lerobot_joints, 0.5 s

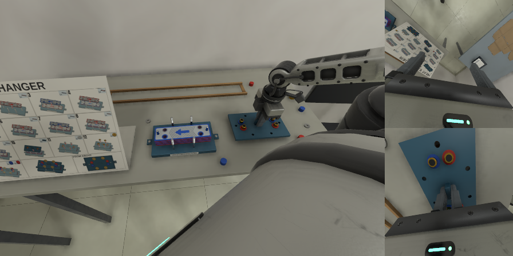R joints 77 98 -109 108 -99 59 133, 270 -489 857, 0 0 -100, -86 51 0, 11. L joints -21 141 39 63 132 -113 10, 411 368 1352, 0 0 -100, 0 100 0, 110. Torso joints 464. Base. Head -36 52. Camera 101 -44 1329, 50 -36 -79, -59 -81 0
{"right_j1.pos": 77.4, "right_j2.pos": 98.2, "right_j3.pos": -109.3, "right_j4.pos": 107.8, "right_j5.pos": -98.7, "right_j6.pos": 59.2, "right_j7.pos": 132.6, "right_grip.pos": 10, "left_j1.pos": -21.5, "left_j2.pos": 141.5, "left_j3.pos": 38.6, "left_j4.pos": 63.4, "left_j5.pos": 132.2, "left_j6.pos": -113.2, "left_j7.pos": 9.9, "left_grip.pos": 100, "t1.pos": 463.5, "forward.pos": 0.0, "left.pos": 0.0, "turn_left.pos": 0.0, "pan.pos": -36.1, "tilt.pos": 52.1}

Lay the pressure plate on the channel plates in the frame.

{"right_j1.pos": 78.5, "right_j2.pos": 99.9, "right_j3.pos": -105.4, "right_j4.pos": 111.3, "right_j5.pos": -98.7, "right_j6.pos": 64.3, "right_j7.pos": 126.6, "right_grip.pos": 0, "left_j1.pos": -21.4, "left_j2.pos": 141.3, "left_j3.pos": 38.6, "left_j4.pos": 63.5, "left_j5.pos": 132.1, "left_j6.pos": -113.1, "left_j7.pos": 9.9, "left_grip.pos": 100, "t1.pos": 463.7, "forward.pos": 0.0, "left.pos": 0.0, "turn_left.pos": 0.0, "pan.pos": -36.1, "tilt.pos": 52.1}
